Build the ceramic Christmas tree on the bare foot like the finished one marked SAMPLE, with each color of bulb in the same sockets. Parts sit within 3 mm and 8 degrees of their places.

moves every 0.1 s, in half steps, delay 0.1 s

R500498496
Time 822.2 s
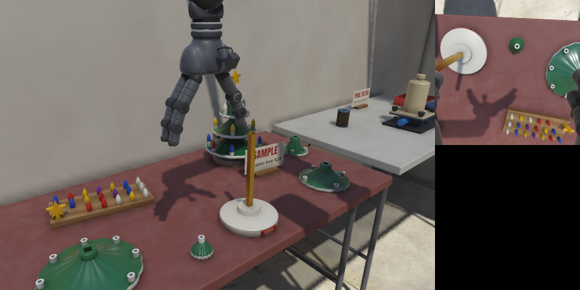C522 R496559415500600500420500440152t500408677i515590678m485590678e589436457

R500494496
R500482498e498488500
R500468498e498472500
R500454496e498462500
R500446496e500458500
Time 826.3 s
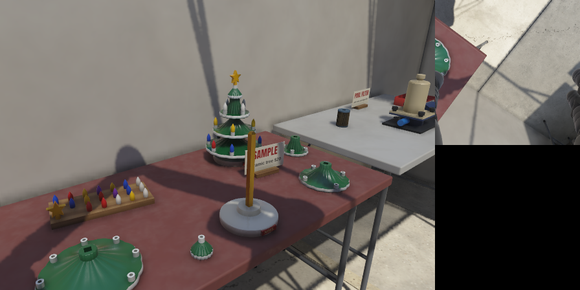C522 R426529296500600501470501404152t500408677i515590678m485590678e477405384

hold
hold
hold
hold
hold
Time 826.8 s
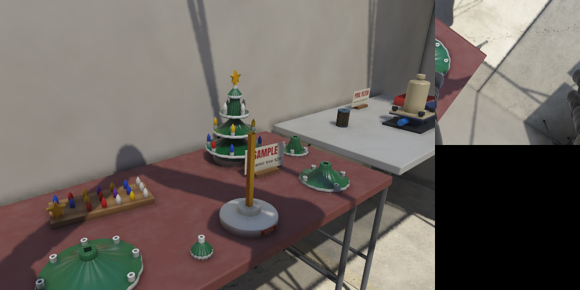C522 R426529296500600500470500405152t500408677i515590678m485590678e477406384

R503506508500500502500t500506500i500494500m500494500
R503516520500502502500t500512500i500488500m500488500
R505530538500502504500t500511500i500489500m500489500
R506538552500502506500t500509499i500490499m500490499
R506544558501504508500t500507499i500489499m500489499
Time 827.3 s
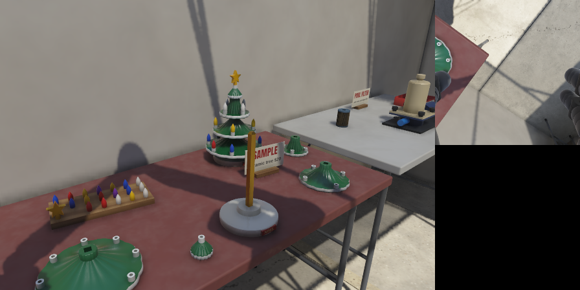C522 R427534303498600500469500405136t500420677i515578679m485578679e478409392

R506546560501504508500t500506500i500489500m500489500e512526553
R507548562501504508500t500506500i500488500m500488500e514524553
R507546562501504508500t500507500i500487500m500487500e516526555
R506546560501504508500t500508500i500488500m500488500
R506546560501504508500t500508500i500488500m500488500
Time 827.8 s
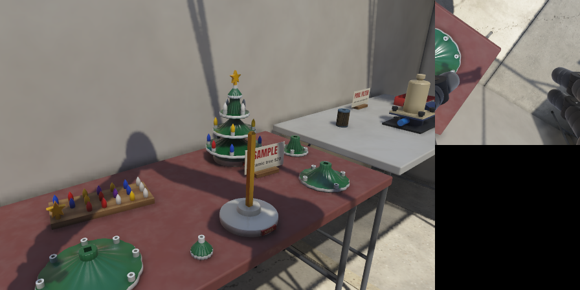C522 R428547319491600501466498406107t500431677i515560678m485560678e482416406

R507548562501504508500t500509500i500488500m500488500
R507548562501504508500t500509500i500488500m500488500e520532553
R507548562501504508500t500510500i500488500m500488500e520530549
R507544562501504510500t500510500i500488500m500488500
R509546564503504508500t500510500i500495500m500495500
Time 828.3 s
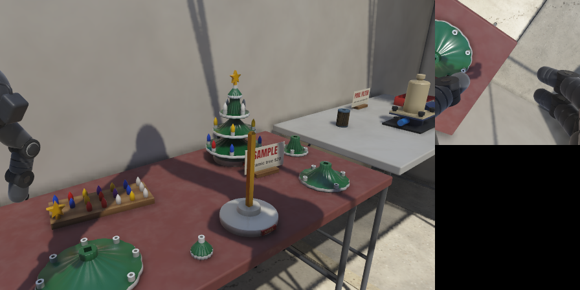C522 R430560336484599501463495407075t500444677i515542678m485542678e488423420

R507548562503502508500t500511500i500495500m500495500
R505548562503502508500t500512500i500496500m500496500e526532548
R507546562501504508500t500512500e528536548
R506546560501504508500t500505499i500495499m500495499e530538550
R507546562501504510500t500503500i500499500m500499500e529540546
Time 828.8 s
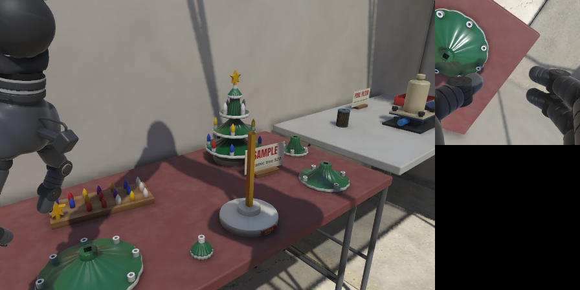C522 R431574353478597503460494408051t500461677i515535678m485535678e495432432

R507548562503504510500t500504499i500497499m500497499e534550552
R507546562503504508500t500511498i500493499m500493499e545572565
R507546562501504508500t500501500i500499500m500499500e549572565
R507546564501504508500t500498501i500503501m500503501e544552551
R507546562503504510500
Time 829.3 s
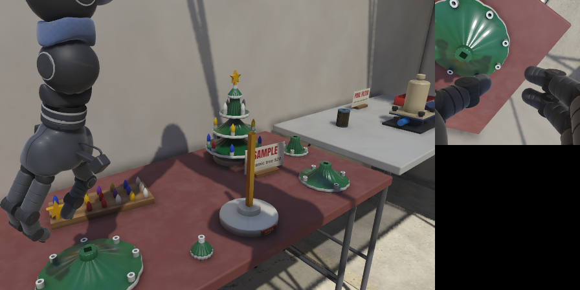C522 R433587371471596505458491410040t500467676i515530677m485530677e505446446

R506548560503504508500e550562548
R506546560501504508500e558570554
R507548562501504508500e556564550
R506544554503502508500e541542533
R505540540503502508500
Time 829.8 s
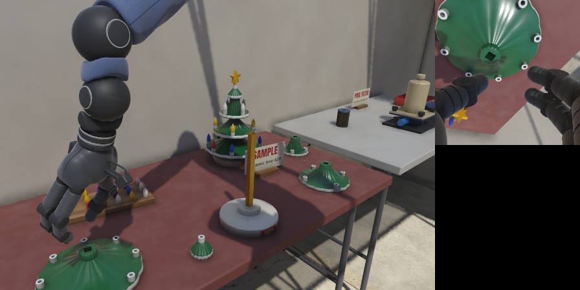C522 R434600387465593507455490411047t500465677i515534678m485534678e518460456

R502532522
R503524510
R502510502
hold
R502498498
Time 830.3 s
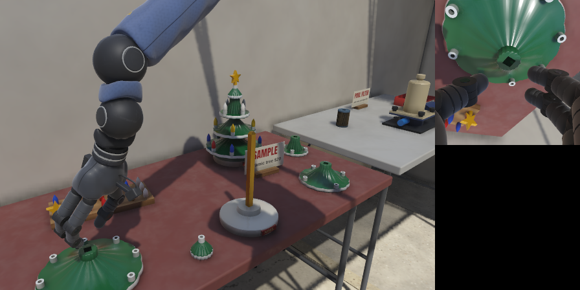C522 R434607392462592508455489411047t500465677i515534678m485534678e520464458

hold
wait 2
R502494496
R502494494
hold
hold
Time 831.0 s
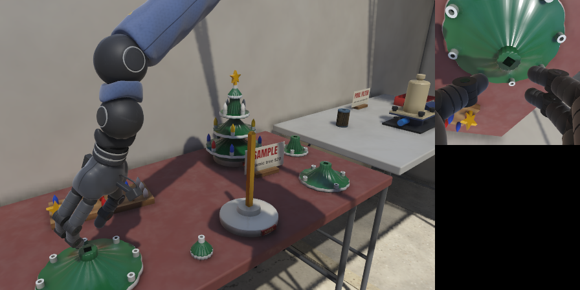C522 R435607392462592508455489411047t500465677i515534678m485534678e520464458

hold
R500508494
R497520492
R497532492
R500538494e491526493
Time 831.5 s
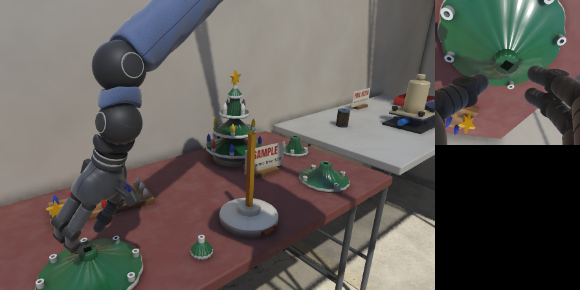C522 R434611391463592508455489411047t500465677i515534678m485534678e518467457

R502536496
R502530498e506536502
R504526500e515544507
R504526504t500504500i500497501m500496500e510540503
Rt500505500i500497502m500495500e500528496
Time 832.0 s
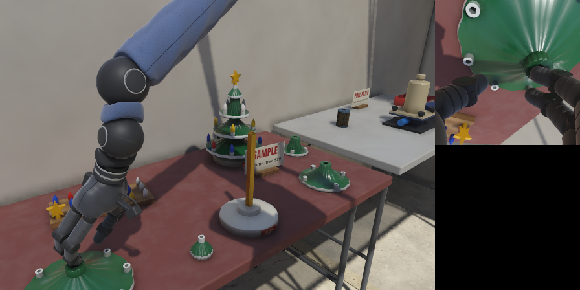C522 R434616390461592506455487411048t500465677i515538676m485533678e521474458

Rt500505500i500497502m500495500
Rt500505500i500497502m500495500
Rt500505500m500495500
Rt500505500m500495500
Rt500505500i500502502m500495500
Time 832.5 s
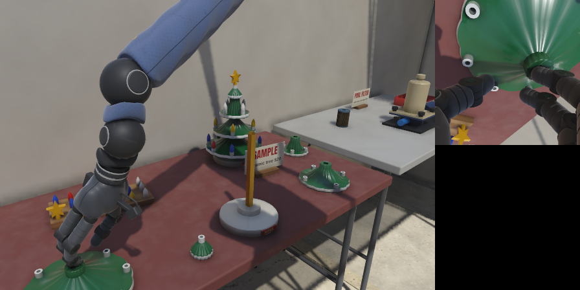C522 R434616390461592505456486411037t500473677i515538676m485526678e522475458

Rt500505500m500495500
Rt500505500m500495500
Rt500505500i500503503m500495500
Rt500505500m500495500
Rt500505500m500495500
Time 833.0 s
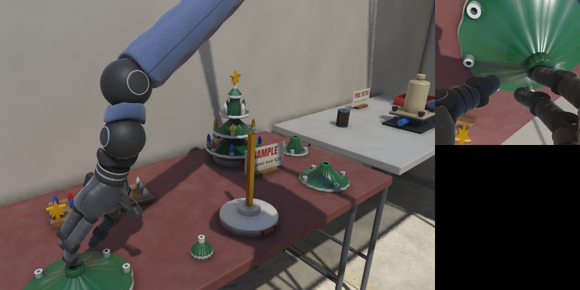C522 R434616390461592505456486411026t500480677i515540675m485519678e522475458

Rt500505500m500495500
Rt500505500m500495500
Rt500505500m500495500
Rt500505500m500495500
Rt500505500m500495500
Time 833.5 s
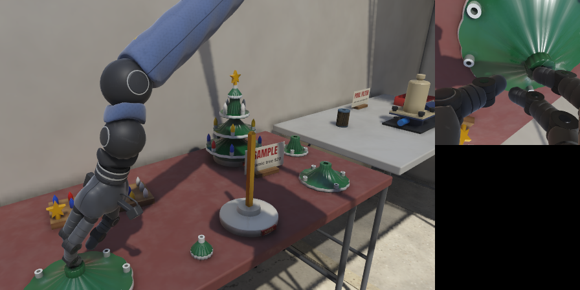C522 R434616390461592505456486411015t500488677i515540675m485512678e522475458

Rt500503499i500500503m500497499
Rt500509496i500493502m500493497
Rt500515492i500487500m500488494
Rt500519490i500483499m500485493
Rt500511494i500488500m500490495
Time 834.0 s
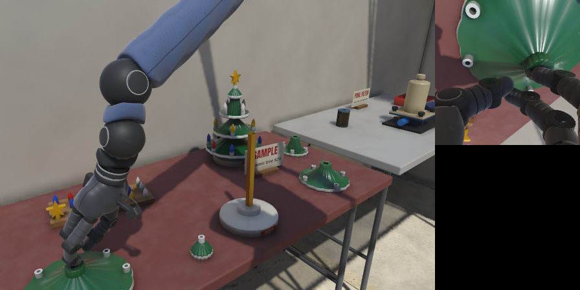C522 R433616389461592505456486411001t500498673i515537675m485506677e522475458

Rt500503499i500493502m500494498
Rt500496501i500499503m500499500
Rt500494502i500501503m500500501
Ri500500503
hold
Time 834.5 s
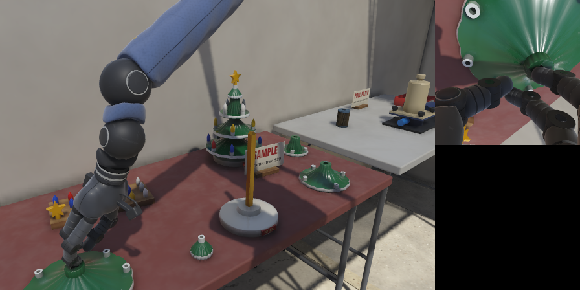C522 R434616390461592505456486411007t500494675i515539675m485507678e522475458

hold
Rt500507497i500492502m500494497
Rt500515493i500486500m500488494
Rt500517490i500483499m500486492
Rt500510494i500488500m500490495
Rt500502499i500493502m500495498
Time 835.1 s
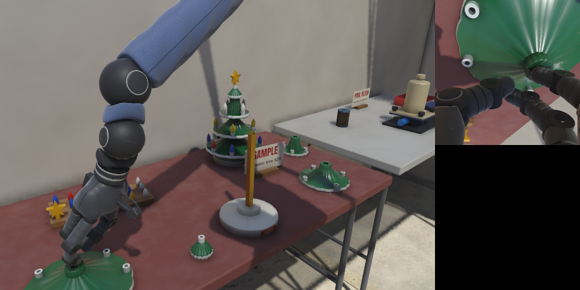C522 R433616389461592505456486411000t500499672i515537675m485506677e522475458

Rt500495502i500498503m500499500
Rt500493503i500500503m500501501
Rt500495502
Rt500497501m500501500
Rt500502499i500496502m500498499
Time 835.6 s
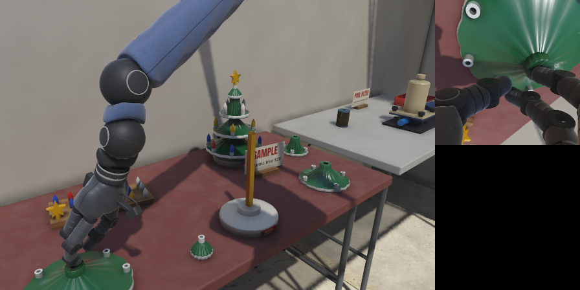C522 R434616390461592505456486411008t500493675i515539675m485507678e522475458

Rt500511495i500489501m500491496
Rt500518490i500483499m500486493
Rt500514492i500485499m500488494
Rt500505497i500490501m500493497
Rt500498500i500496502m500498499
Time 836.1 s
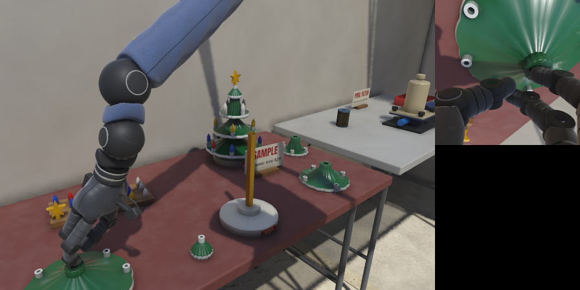C522 R433616389461592505456486411000t500499672i515536675m485506677e522475458

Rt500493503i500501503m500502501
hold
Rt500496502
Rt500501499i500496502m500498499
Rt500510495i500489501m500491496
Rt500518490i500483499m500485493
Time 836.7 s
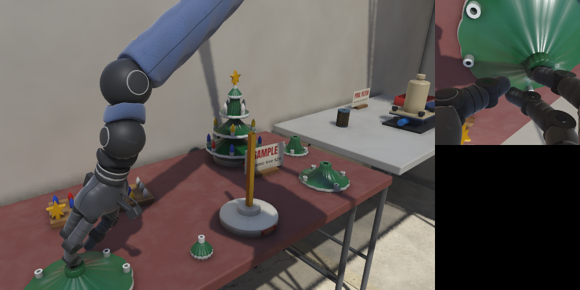C522 R434616390461592505456486411008t500493674i515539675m485507677e522475458

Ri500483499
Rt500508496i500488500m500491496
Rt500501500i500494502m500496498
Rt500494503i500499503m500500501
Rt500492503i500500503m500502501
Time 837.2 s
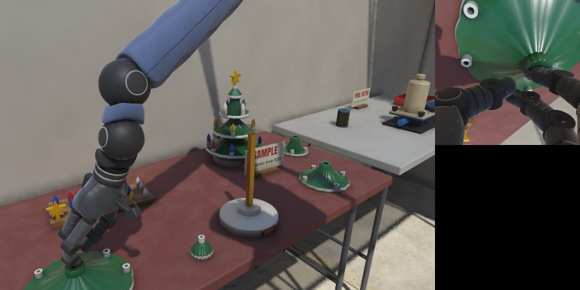C522 R433616389461592505456486411002t500498672i515537675m485507677e522475458

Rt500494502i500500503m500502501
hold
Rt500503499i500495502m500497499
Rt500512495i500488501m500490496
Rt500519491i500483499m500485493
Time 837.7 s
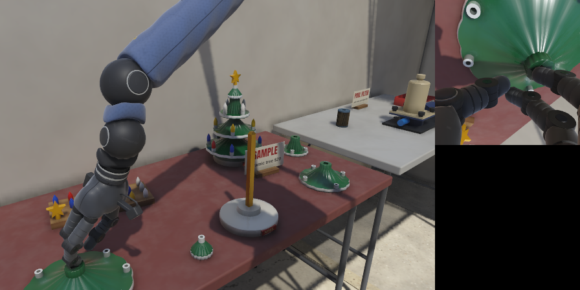C522 R434616390461592505456486411005t500495674i515538675m485506677e522475458

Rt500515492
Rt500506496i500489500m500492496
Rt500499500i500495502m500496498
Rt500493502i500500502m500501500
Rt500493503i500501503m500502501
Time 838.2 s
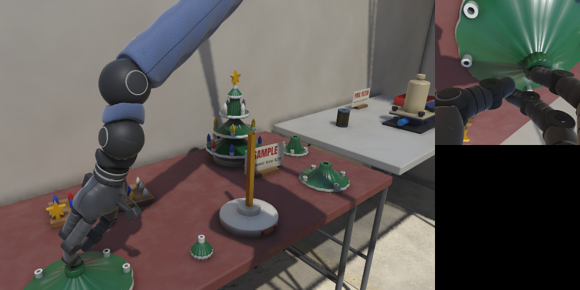C522 R433616389461592505456486411004t500496673i515538675m485507677e522475458

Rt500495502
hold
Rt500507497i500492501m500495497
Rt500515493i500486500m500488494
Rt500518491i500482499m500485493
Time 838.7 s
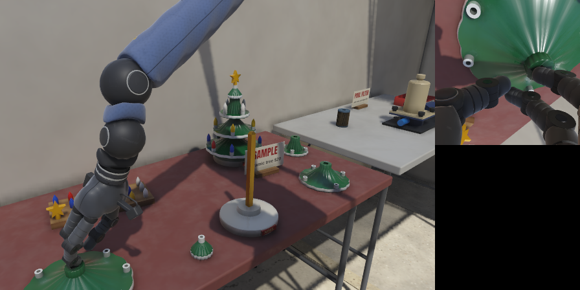C522 R434616390461592505456486411006t500494673i515539675m485507677e522475458

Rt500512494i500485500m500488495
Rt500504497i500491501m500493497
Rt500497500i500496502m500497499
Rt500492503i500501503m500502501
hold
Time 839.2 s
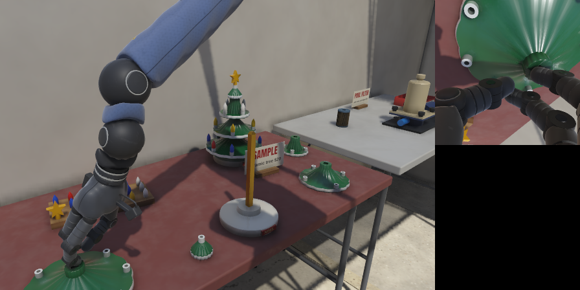C522 R434616390461592505456486411005t500495673i515538675m485507677e522475458

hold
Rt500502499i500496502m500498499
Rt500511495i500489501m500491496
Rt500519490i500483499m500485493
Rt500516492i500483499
